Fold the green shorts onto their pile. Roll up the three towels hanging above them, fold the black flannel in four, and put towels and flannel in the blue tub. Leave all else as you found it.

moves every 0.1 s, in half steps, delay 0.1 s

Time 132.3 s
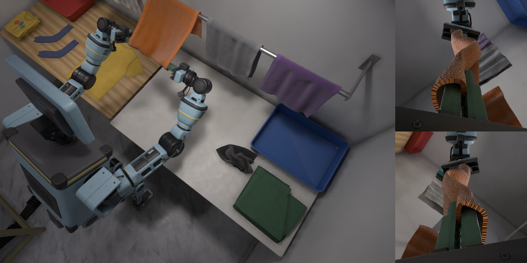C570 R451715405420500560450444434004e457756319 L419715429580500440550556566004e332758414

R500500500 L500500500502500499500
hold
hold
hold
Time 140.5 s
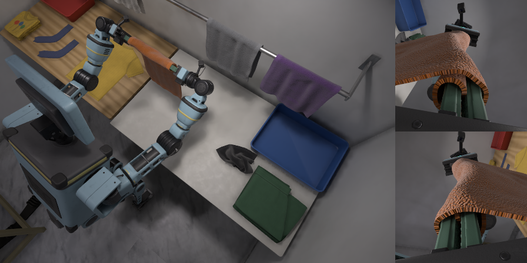C570 R453715404420500560525591533003e454757321 L417715431580500440475409467004e335759412

hold
hold
hold
hold
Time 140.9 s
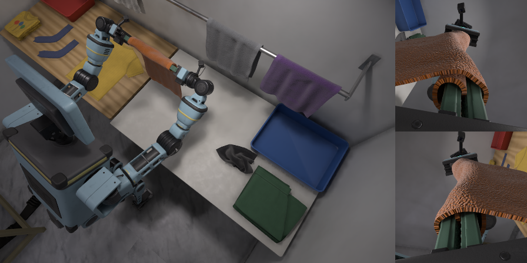C570 R453715404420500560525591533003e454757321 L417715431580500440475409467004e335759412

hold
hold
hold
hold
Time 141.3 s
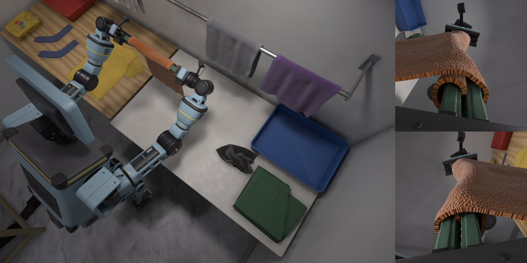C570 R453715404420500560525591533003e454757321 L417715431580500440475409467004e335759412

hold
R488508484 L487508482
R477516465498500501500 L474516465498500501500
R471520457 L469522458
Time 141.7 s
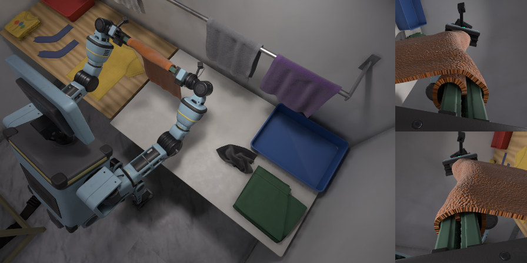C570 R451717401420500560525591533003e454760321 L415717428580500440475409467004e334761412

R471518457498500501500 L469518458497500500500e474556492
R471522457 L469520458
R471522457498500501500e500552470 L469520458498502501500
R471520457 L471520457497502502500
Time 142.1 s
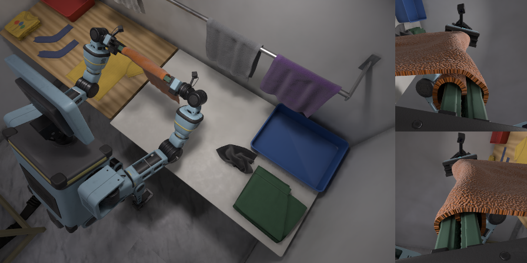C570 R444722391421500561524592531003e453776314 L407722418580500440476408468004e328777410

R471518457498498501500 L471518457
R471520457497498502500 L470520460498500501500
R472520459 L469520461498500501500
R472520459498500501500 L470520460498500501500
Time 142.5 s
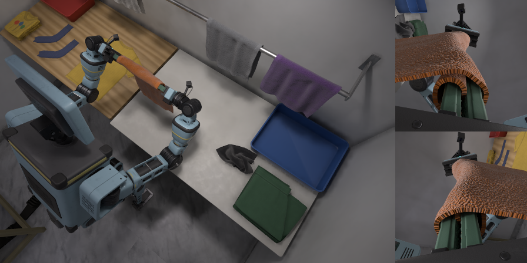C570 R438726383420501560523593530003e453783310 L402725410580500441477407470004e324784407

R472520459498500501500 L469520458498502501500
R471520457498500501500 L469520458498502501500
R469520458498500501500 L469520458498500501500
R470520460497498502500 L470520460497500502500
